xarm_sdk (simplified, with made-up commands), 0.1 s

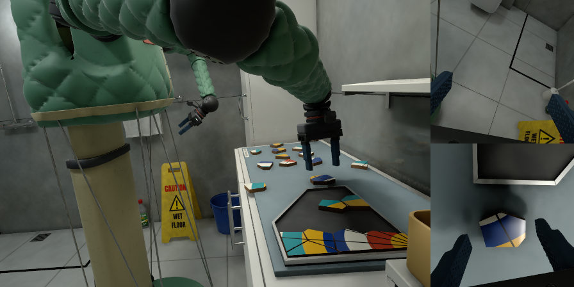R 665 -141 69, 5 -12 -99, -92 -38 0, 74. L 64 433 122, -82 -14 -55, -29 94 20, 110. Camera 515 -878 305, -20 96 -20, 98 18 -11
right.set_servo_cartesian([665.2, -141.0, 69.4, 179.9, -7.5, -67.6])
right.set_gripper_position(570)
left.set_servo_cartesian([64.3, 432.9, 122.2, 160.0, -54.2, -146.2])
left.set_gripper_position(850)

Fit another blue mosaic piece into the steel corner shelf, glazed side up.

right.set_servo_cartesian([665.8, -143.4, 66.2, 180.2, -2.5, -67.6])
left.set_servo_cartesian([64.2, 432.6, 122.3, 160.0, -54.2, -146.2])
